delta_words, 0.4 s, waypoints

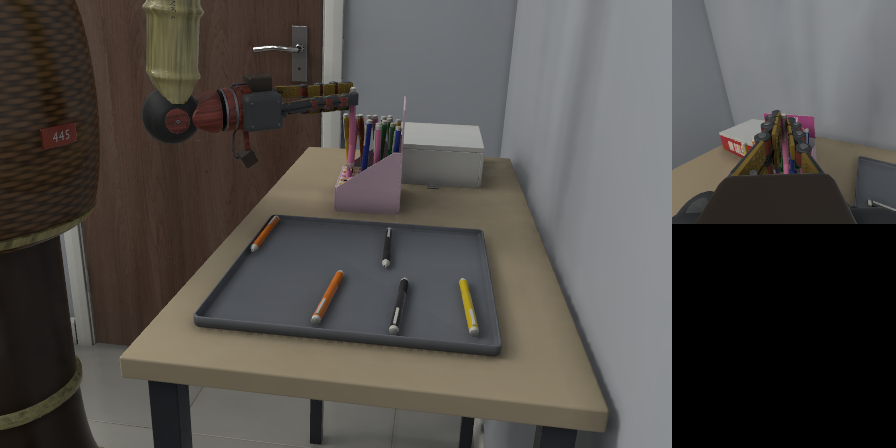R 17 159 1040, 90 -4 43, 43 7 -90, 9. Base. Camera 347, 1 34 94, 100 -2 0

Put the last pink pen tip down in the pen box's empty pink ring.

R right 11 down 1 away 13 tipnear 2 ccw 2 tipright 3 close 9 B500500500
